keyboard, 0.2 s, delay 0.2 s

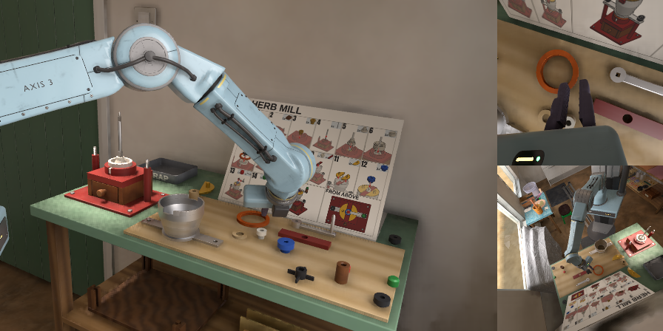R 87 379 859, -5 77 64, 100 0 7, 16. Base. Camera 429, 2 30 95, 100 -7 0

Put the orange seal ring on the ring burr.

> a1 f9 w16 x1
